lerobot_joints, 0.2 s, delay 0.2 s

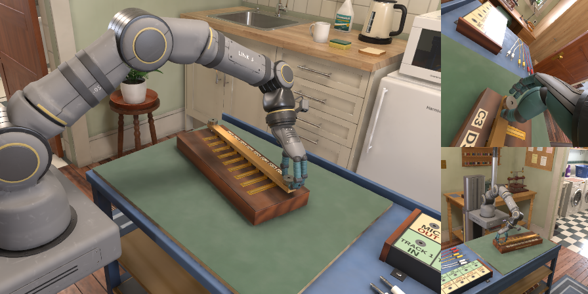R joints 13 49 -1 68 -36 77 116, 519 -220 90, 0 1 -100, -47 -89 0, 35, tips 13 16 105, 20 63 106, 5 63 105. Torso joints 567. Base. Camera -71 -576 540, 63 60 -49, 71 -70 5
{"j1.pos": 13.4, "j2.pos": 48.6, "j3.pos": -0.6, "j4.pos": 67.7, "j5.pos": -36.1, "j6.pos": 77.0, "j7.pos": 116.4, "grip.pos": 43, "thumb_x.pos": 12.5, "thumb_y.pos": 15.6, "thumb_z.pos": 104.5, "index_x.pos": 20.3, "index_y.pos": 63.3, "index_z.pos": 105.7, "middle_x.pos": 5.1, "middle_y.pos": 62.5, "middle_z.pos": 105.5, "t1.pos": 567.4, "forward.pos": 0.0, "left.pos": 0.0, "turn_left.pos": 0.0}

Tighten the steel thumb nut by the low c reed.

{"j1.pos": 21.5, "j2.pos": 29.1, "j3.pos": 3.2, "j4.pos": 100.1, "j5.pos": -51.4, "j6.pos": 32.5, "j7.pos": 81.9, "grip.pos": 43, "thumb_x.pos": 12.2, "thumb_y.pos": 14.9, "thumb_z.pos": 104.6, "index_x.pos": 19.5, "index_y.pos": 62.3, "index_z.pos": 105.7, "middle_x.pos": 5.0, "middle_y.pos": 63.2, "middle_z.pos": 105.4, "t1.pos": 567.4, "forward.pos": -0.1, "left.pos": -0.1, "turn_left.pos": 0.0}
